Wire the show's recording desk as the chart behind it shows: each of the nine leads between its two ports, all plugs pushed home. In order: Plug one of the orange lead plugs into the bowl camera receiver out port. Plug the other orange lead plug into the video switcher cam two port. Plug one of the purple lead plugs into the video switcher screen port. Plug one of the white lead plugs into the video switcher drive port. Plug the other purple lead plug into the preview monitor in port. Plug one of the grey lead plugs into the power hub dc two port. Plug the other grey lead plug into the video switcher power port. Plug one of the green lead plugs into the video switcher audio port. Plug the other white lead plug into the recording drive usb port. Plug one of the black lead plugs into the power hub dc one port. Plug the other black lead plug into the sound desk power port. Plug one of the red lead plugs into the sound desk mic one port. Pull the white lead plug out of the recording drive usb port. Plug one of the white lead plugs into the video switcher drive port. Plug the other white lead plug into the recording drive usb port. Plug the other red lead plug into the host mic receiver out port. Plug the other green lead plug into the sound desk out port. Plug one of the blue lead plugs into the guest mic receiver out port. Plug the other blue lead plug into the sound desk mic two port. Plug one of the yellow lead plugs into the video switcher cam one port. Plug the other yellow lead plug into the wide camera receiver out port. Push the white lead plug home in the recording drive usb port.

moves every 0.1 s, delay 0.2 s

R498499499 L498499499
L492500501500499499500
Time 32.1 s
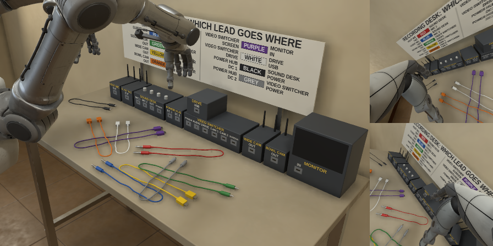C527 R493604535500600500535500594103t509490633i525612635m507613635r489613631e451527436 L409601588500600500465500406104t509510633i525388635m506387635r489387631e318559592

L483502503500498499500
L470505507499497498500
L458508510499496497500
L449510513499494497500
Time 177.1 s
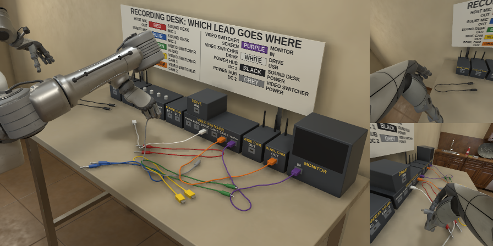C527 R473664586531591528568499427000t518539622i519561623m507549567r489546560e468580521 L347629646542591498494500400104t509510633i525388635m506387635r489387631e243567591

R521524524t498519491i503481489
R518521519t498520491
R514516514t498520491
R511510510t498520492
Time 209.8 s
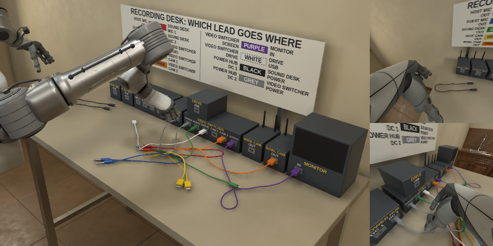C527 R480661582514590542591505458004t517536622i519566624m507547579r489544571e475566507 L347629646542591498494500400104t509510633i525388635m506387635r489387631e243567591

R464499516499481499500
R467502521499481499500
R470506526500481499500
R473510530500481499500e488507519
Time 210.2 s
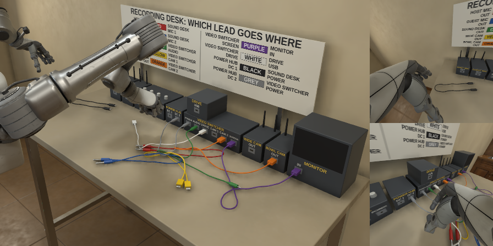C527 R464660588504590543599503484005t517535623i519566624m507547580r489544571e470565512 L347629646542591498494500400104t509510633i525388635m506387635r489387631e243567591

R475513533500481499500
R476516534501482499500
R481522528501486499500
R487525521501490499500
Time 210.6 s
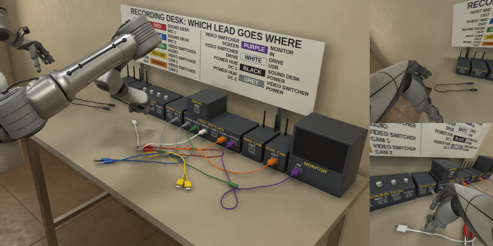C527 R452665601495591541599501511005t517535623i519566624m507547580r489544571e465569520 L347629646542591498494500400104t509510633i525388635m506387635r489387631e243567591

R493523513501494500500
R497519507
R499514503
R499510501
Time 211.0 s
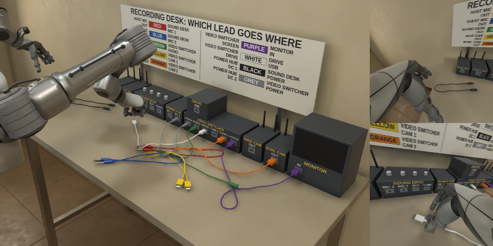C527 R447674610490591541597500524005t517535623i519566624m507547580r489544571e463577525 L347629646542591498494500400104t509510633i525388635m506387635r489387631e243567591

R500506500
R501504500
hold
hold
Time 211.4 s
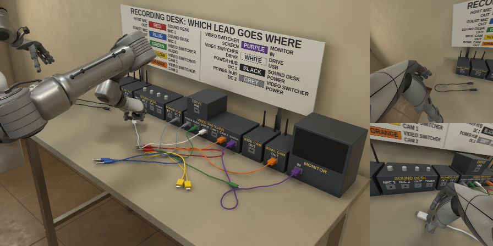C527 R446679611490591541597500524005t517535623i519566624m507547580r489544571e462580527 L347629646542591498494500400104t509510633i525388635m506387635r489387631e243567591

hold
hold
hold
R500499498
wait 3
R500505502t499497500i499503500
R499511505t499495500i499505500
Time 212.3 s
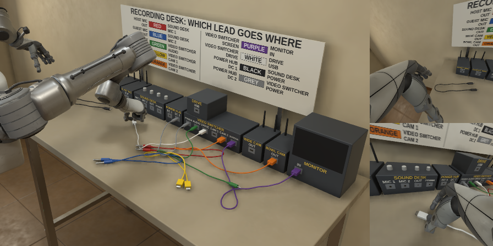C527 R446679611490591541597500524005t517535623i519566624m507547580r489544571e462580527 L347629646542591498494500400104t509510633i525388635m506387635r489387631e243567591

R498513506
R498512505
R499509503
R499507502
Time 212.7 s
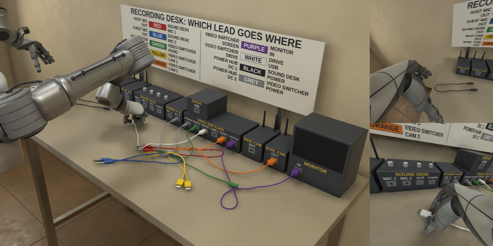C527 R446684614490591541597500524012t516531623i518571624m507547580r489544571e461585529 L347629646542591498494500400104t509510633i525388635m506387635r489387631e243567591

R500504501
R500503500
Rt500499500
hold
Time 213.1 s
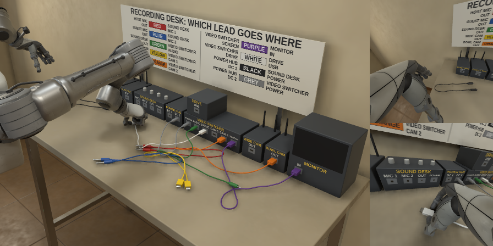C527 R446686615490591541597500524012t516531622i518571624m507547580r489544571e460587530 L346628646542591498494500400104t509510633i525388635m506387635r489387631e243567591

hold
Rt500503500i500497500
Rt500504500i500496500
Ri500496500
Rt500504501i500496501
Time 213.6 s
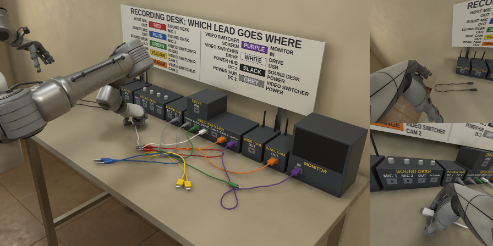C527 R446686615490591541597500524009t517532622i518569623m507547580r489544571e460587530 L347629646542591498494500400104t509510633i525388635m506387635r489387631e243567591

Ri500496501
Rt500504501i500496501
Rt500503499i501497499
Rt501511496i502489495m500500497r500500497
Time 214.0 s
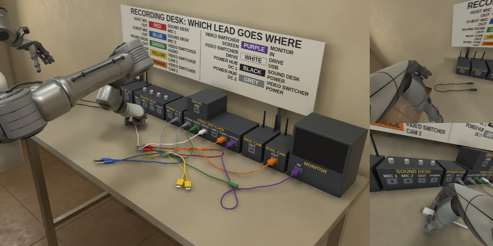C527 R446686615490591541597500524005t517535622i518566624m507547580r489544571e460587530 L346629646542591498494500400104t509510633i525388635m506387635r489387631e243567591

Rt502518492i504482490
Rt502519492i504481489m500500496r500500497
Rt502520493m500500497r500500497
Rt502520493i501482490m500500497r500500497
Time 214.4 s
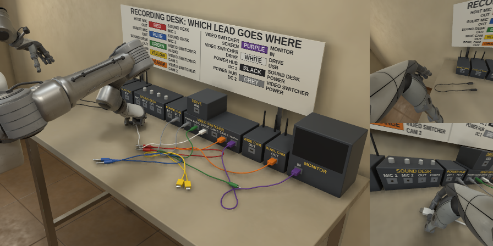C527 R446686615490591541597500524002t518537621i522564623m507547577r489544568e460587530 L347629646542591498494500400104t509510633i525388635m506387635r489387631e243567591

Rt502520493m500500497r500500497
Rt502520492m500500497r500501497
Rt502520492m500500497r500501497
R500496498t502520492m500500497r500501497
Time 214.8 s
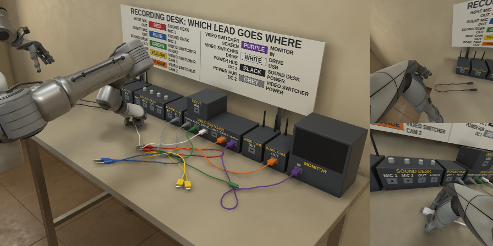C527 R446686615490591541597500524003t517536621i519564623m507547573r489544564e460587530 L347629646542591498494500400104t509510633i525388635m506387635r489387631e243567591

R500489498t502520492m500500497
R500477499t502518494i503484492m500501498r500501498
R499466498t501512496i502489495m500501498
R497459493500501500500t501509498i502492497m500501498r499501499
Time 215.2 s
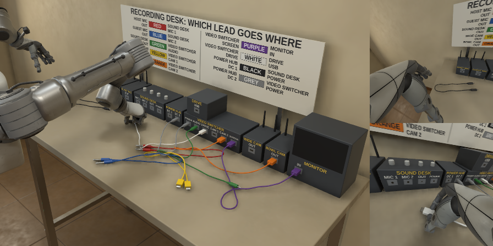C527 R446682615490591541597500524003t517536622i519564623m507547569r489545561e460584529 L347629646542591498494500400104t509510633i525388635m506387635r489387631e243567591

R495456485500503500500t501510497i502491496m500501499e500467490
R492455476500505500500t501512496i502489495
R489455468499507500500t501514495i502487494
R488456464499508500500t502516494i503485492
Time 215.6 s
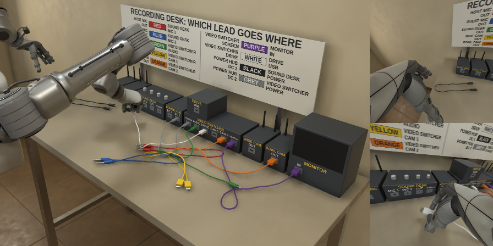C527 R444665610492590542598500520003t517536622i519564623m507548567r488546560e461570524 L347629646542591498494500400104t509510633i525388635m506387635r489387631e243567591

R487456463499509500500t502518493i503483491
R487456462499509500500t502520492i502481490
R487456462499509500500t502519492
R487456462499509500500t502519492e493466480
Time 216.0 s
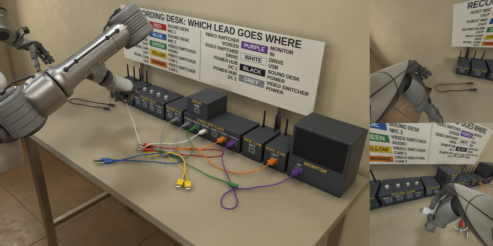C527 R439647595497590543600500508003t518537622i521564623m507549568r488546560e461555516 L347629646542591498494500400104t509510633i525388635m506387635r489387631e243567591

R487456462499509500500t503519492i499481489e492467479
R487456463499509500500e492469478
R488456462499509500500e492471476
R497466470499512500500e494479482
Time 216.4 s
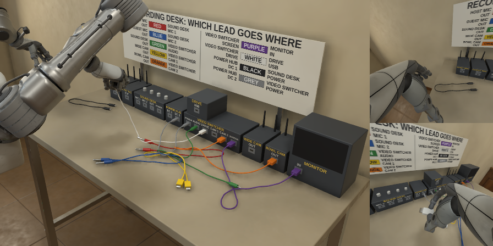C527 R434628580502590543600500496003t517537622i519564623m507549568r488546560e458541507 L347629646542591498494500400104t509510633i525388635m506387635r489387631e243567591

R511484482499516500500t503520492i503482490e498492494
R524505500499517501500e502507508
R533523515499515501500
R536533523500513500500t503515494i492487492r500501500
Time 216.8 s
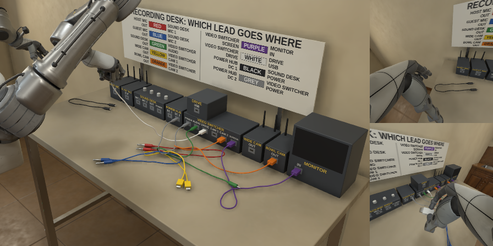C527 R437621573510591541597500476002t517537622i530562623m507549568r488546560e457537503 L346628645542591498494500400104t509510633i525388635m506387635r489387631e243567591

R536536525500513499500t504516493i491486491
R537535521501512499500t505518492i494483490
R539533516501512500500t505520491
R544529504501512500500t505520492
